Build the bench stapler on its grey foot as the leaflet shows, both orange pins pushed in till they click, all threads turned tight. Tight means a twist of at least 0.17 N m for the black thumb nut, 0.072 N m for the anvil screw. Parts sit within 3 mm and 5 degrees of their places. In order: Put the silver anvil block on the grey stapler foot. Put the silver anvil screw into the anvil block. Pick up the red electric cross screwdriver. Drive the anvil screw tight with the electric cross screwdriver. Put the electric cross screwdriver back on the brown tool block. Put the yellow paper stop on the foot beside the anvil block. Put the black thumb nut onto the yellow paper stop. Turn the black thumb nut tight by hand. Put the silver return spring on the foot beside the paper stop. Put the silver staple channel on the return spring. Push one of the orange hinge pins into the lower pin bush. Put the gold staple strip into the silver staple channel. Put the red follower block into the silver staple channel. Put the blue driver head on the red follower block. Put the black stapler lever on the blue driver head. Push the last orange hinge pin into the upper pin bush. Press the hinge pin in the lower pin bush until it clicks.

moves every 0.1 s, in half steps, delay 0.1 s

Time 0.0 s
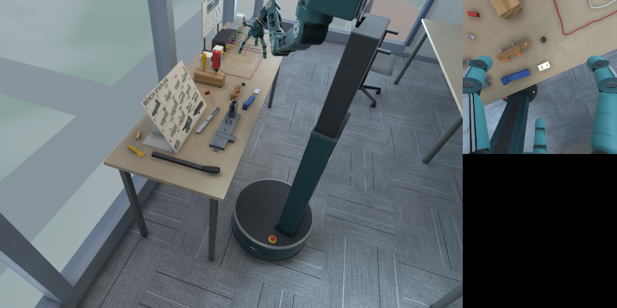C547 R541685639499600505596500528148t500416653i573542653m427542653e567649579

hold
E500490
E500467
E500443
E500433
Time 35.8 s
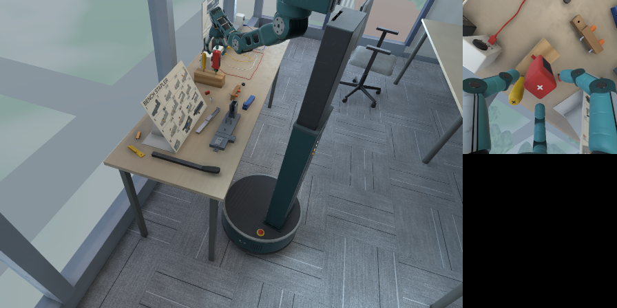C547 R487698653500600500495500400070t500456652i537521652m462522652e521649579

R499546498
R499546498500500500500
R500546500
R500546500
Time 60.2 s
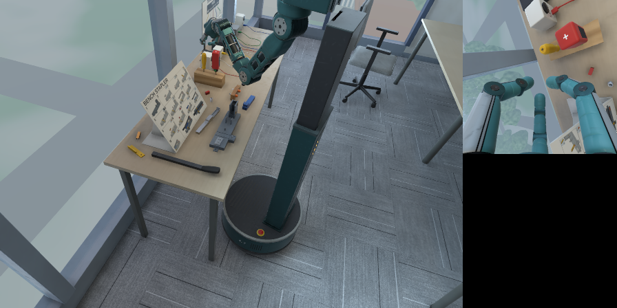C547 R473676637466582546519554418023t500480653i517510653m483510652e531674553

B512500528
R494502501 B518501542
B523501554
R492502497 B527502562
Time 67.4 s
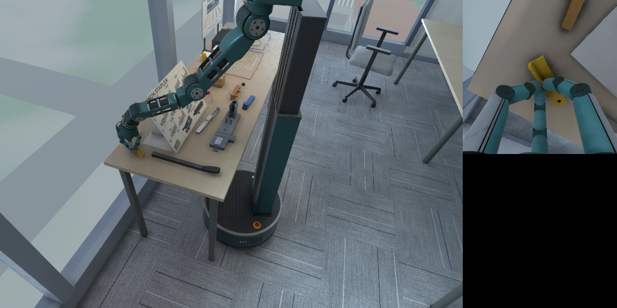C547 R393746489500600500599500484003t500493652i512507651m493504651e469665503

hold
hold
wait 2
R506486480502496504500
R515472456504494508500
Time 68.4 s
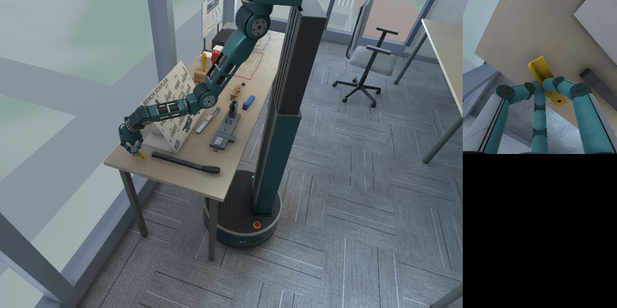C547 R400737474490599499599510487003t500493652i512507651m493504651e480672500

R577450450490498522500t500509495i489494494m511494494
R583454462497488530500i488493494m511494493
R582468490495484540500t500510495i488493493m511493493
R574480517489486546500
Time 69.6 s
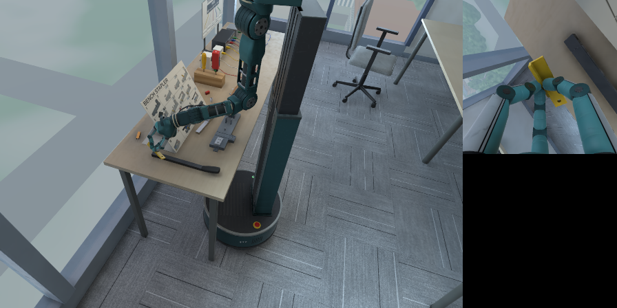C547 R425725471448582475586550489002t500493652i512507652m493504651e525686520

B495500511
B492500520
B490500528
B487500536
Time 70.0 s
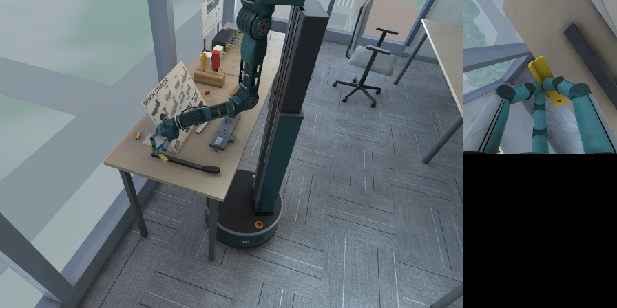C547 R430725466450582473586550492002t500493652i512507652m493504651e527686520

R502500498 B483499543
B480499550
B478499555
R502498500 B476499561
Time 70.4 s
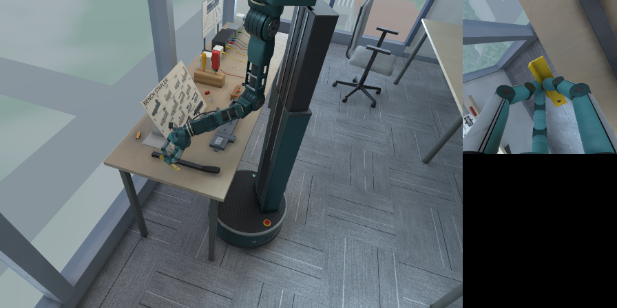C547 R446725451454582466586550504002t500493652i512507652m493504651e534686518

B473498567
B471498572
R503498499 B470498574
B469498577
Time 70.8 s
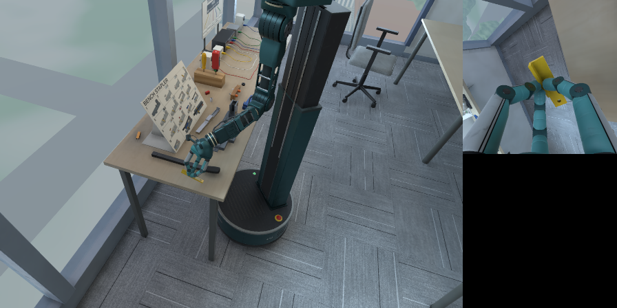C547 R474725434462582457584550522002t500493652i512507652m493504651e546686518

B468497580
B468497582
B468497581
B467497580
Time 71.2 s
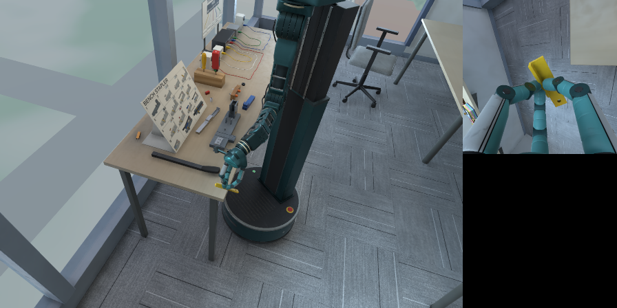C547 R511725421473582449576550542002t500493652i512507652m493504651e560686520

B467497580
B468497578
B470497575
B471497572
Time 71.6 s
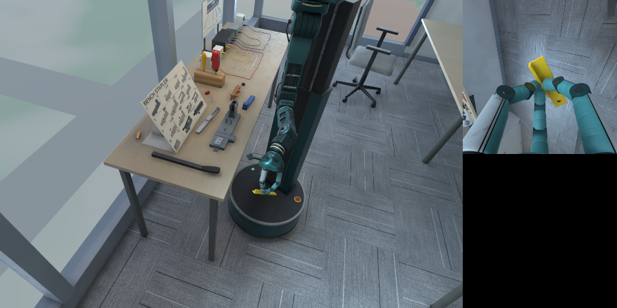C547 R550725418487582444563551559002t500493652i512507652m493504651e573686526

B472498568
B474498563
R498500501 B476498559
B478498554
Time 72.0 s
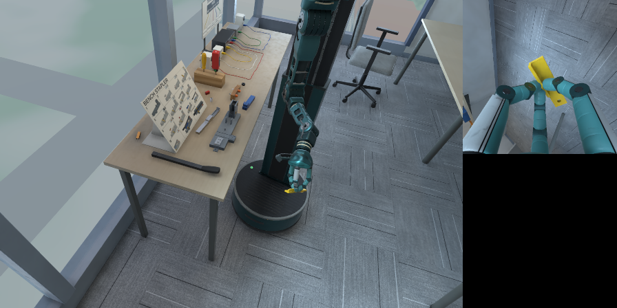C547 R583725423498582443549551571002t500493652i512507652m493504651e583686534

B481498546
B484499540
R497500499 B487499533
B490499527
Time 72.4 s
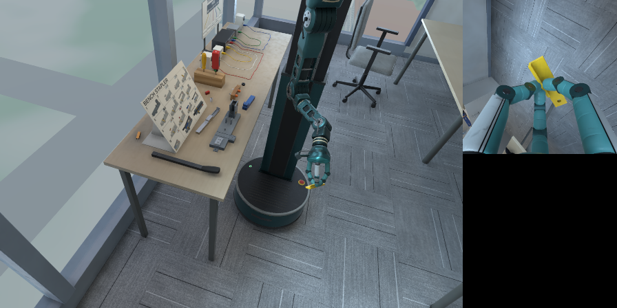C547 R603725431506582443539551577002t500493652i512507652m493504651e589686540

B493499520
B496499512
R498500499 B497499504
B492499497
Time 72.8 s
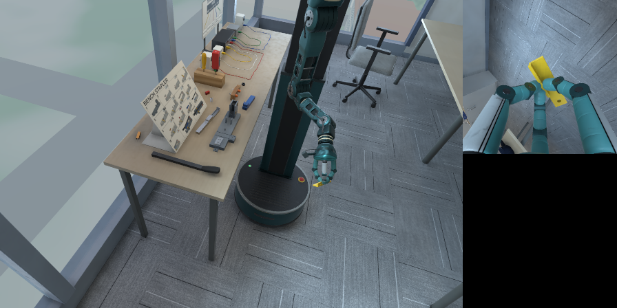C547 R610725434509582443535551579002t500493652i512507652m493504651e591686543

B481499491
R501498504 B470500483
B460500473
R500496508 B451501469
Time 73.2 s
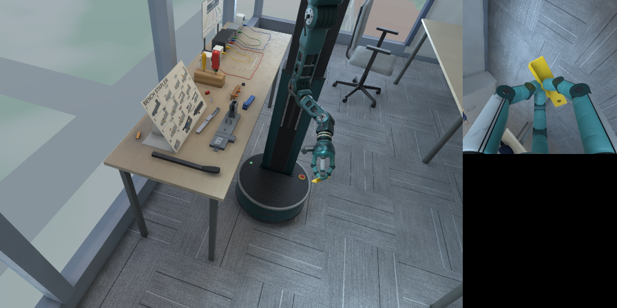C547 R610725442508582444537550578002t500493652i512507652m493504651e593686551

B443502465
B439502462
B436503462
B434503462
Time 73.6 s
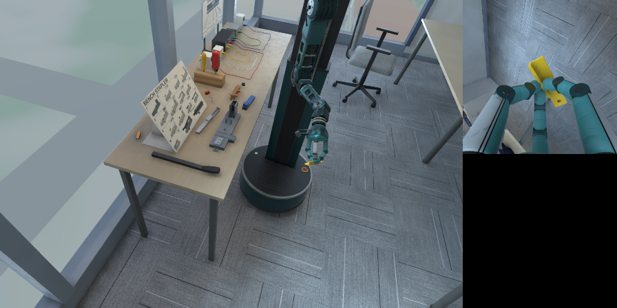C547 R607725466503582443544550574002t500493652i512507652m493504651e600686574

B435503464
B439503466
B443503469
B450502474
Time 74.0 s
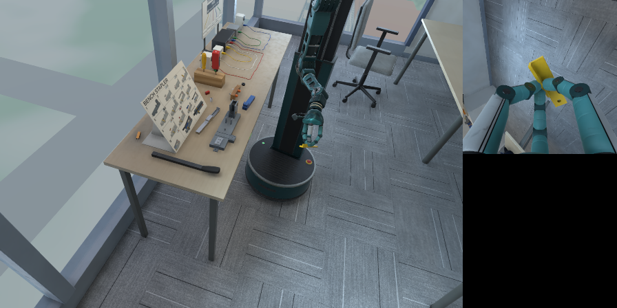C547 R606725493497582442552551569002t500493652i512507652m493504651e610686601

B458502480
B469502485
R501502497 B480501491
B491501497
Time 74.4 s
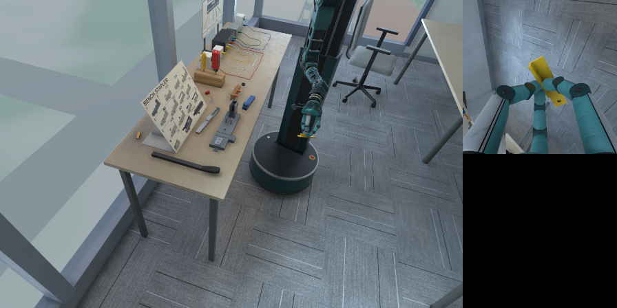C547 R607725508493582443556551565002t500493652i512507652m493504651e619686617

B500501496
R497502495 B508501488
B514501475
B519501462
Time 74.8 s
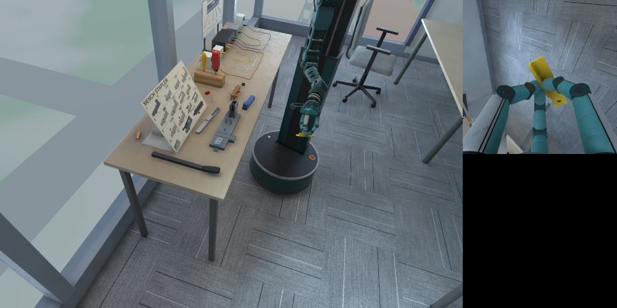C547 R603725508492582443558551564002t500493652i512507652m493504651e619686619

R497500499 B524500451
B529500441
R496502498 B533499434
R496502498 B537498427
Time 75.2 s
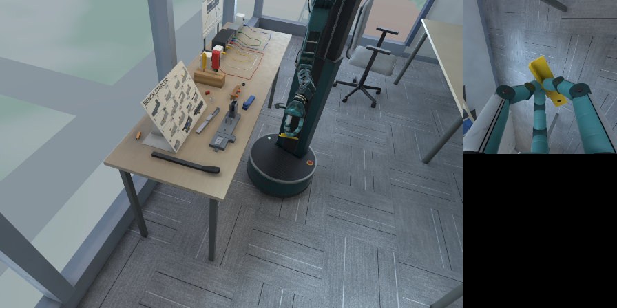C547 R579725504484582445566551555002t500493652i512507652m493504651e611686612

B539498421
B540498419
B541497417
B541497418
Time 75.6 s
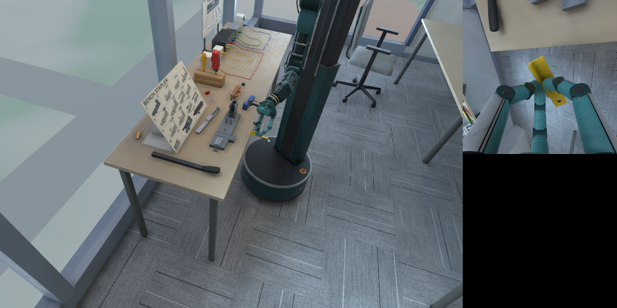C547 R540725506472582450577550539002t500493652i512507652m493504651e597686604

B539497421
R499500502 B537497425
B535497431
B531498440
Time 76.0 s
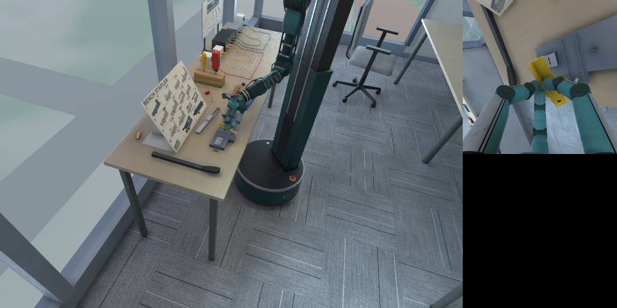C547 R503725516461582458584550520002t500493652i512507652m493504651e580686599

B526498450
B521499460
R504498499 B515499471
B509499482
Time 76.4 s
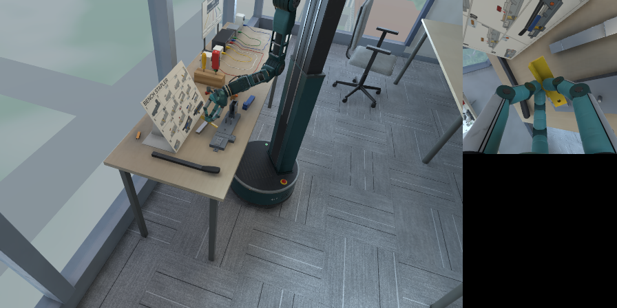C547 R481725527456582464586550508002t500493652i512507652m493504651e568686598

hold
R504498499
hold
hold
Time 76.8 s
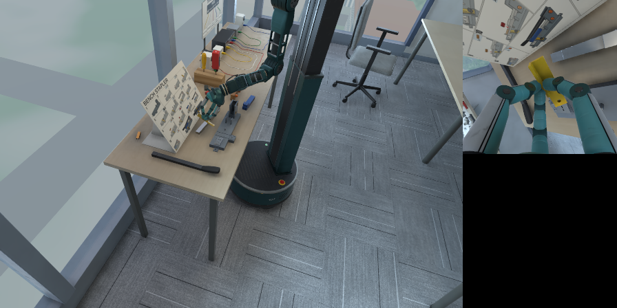C547 R478725529455582465586550506002t500493652i512507652m493504651e566686598

hold
R498500500
hold
hold
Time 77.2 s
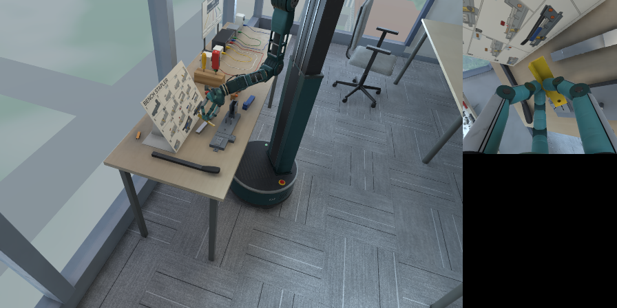C547 R478725529455582465586550507002t500493652i512507652m493504651e566686598

R502500499502500499500 B500500500
R516506493509500490500
R532512485517498479500
R549522476526496467500
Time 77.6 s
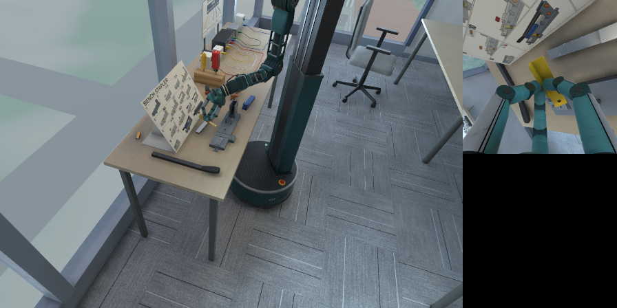C547 R481726528459586468589545509002t500493652i512507652m493504651e565686597

R561530469534494461500t500507496i491495495m508495495
R565534466537494457500t500508495i490494494m510495494
R563532465534494459500t500509494i489493493m511494493
R549530474526494467500t500510495i488493493
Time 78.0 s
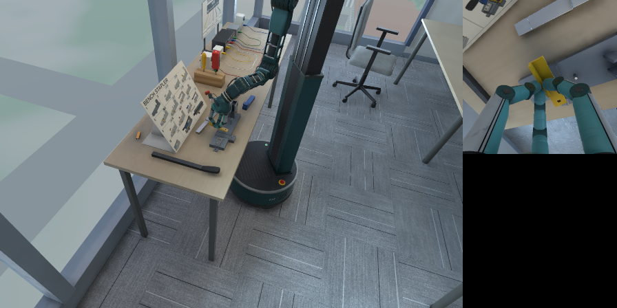C547 R495733522487599491597515520002t500494652i512507651m493504651e558685587

R532528485518494477500
R516518493509498488500
Rt500508496i490494495m509495495
Rt500507496i492495495m508495495
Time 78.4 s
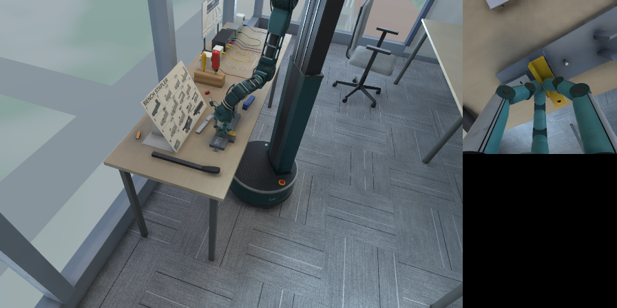C547 R502738519501600502597498523002t500494652i512507651m493504651e553683578

Rt500506497i492495496m507496496
hold
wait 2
R498502501
hold
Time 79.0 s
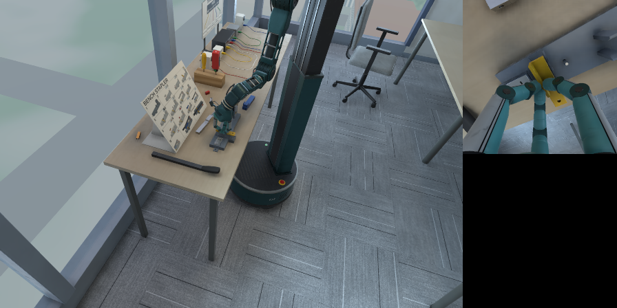C547 R502738519501600502597498523002t500493652i512507652m493504651e553683578

R500500500
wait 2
R500504498500498498500
R500508498
R500510500
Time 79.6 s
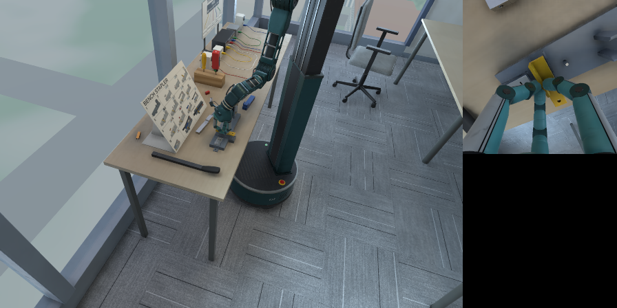C547 R502739519502600502597498524002t500493652i512507652m493504651e553683578

R500510500
R500508500502500500500
R500502500
hold
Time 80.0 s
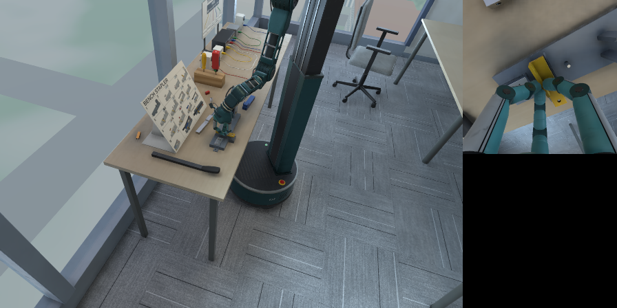C547 R502741519502600503597497524002t500493652i512507652m493504651e553683578

hold
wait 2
R500508500
R502516500
R502518500
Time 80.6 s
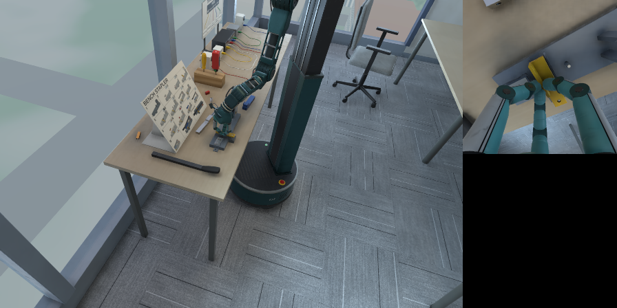C547 R502741519502600503597497524002t500493652i512507652m493504651e553683578

R500516500
hold
R500502500498500500500
hold
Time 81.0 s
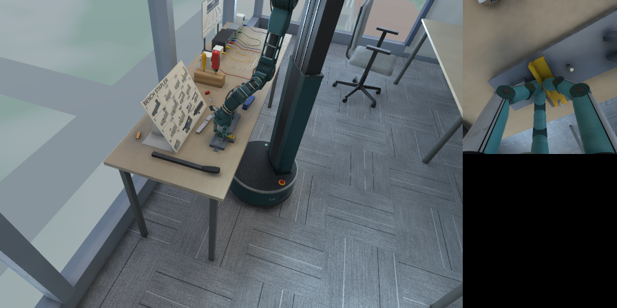C547 R502744519502600503597497524002t500493652i512507652m493504651e553683578

Rt500507496i491495495m508495495
Rt500506497i493496496m507496496
Rt500502499i498499499m502499499
Rt500499500i501500500m499500500
Rt500498500i501501500m499501500
Rt500498500i502501500m498501500
Rt500497500i502501500m498501500
Rt500493500i505503501m495503500
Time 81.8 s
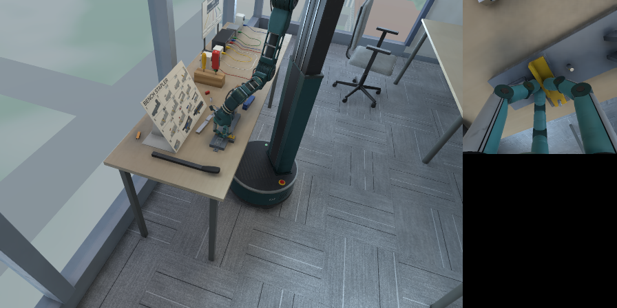C547 R502744519502600502597497524006t500491652i514508651m491505651e553683578

Rt500492500i507504501m495503501
Ri508504501
Ri507504502m497502501
Ri506503502
